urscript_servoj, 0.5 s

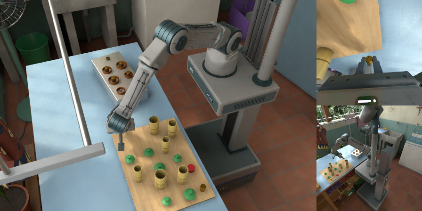R joints -24 58 0 82 -30 63 -37, 584 124 854, -10 -53 -84, 99 -17 -1, 20. Torso joints 568. Base. Camera 713 946 1896, -23 -63 -74, -94 34 0
servoj([-0.4150, 1.0130, -0.0013, 1.4299, -0.5184, 1.1014, -0.6530])
rq_move(208)
set_torso([0.568])
set_base([0.000, 0.000, 0.0000])

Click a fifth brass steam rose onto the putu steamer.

servoj([0.2000, 0.7013, 0.2874, 1.8796, -0.1172, 0.5549, -1.1164])
rq_move(255)
set_base([0.000, 0.000, -0.0010])
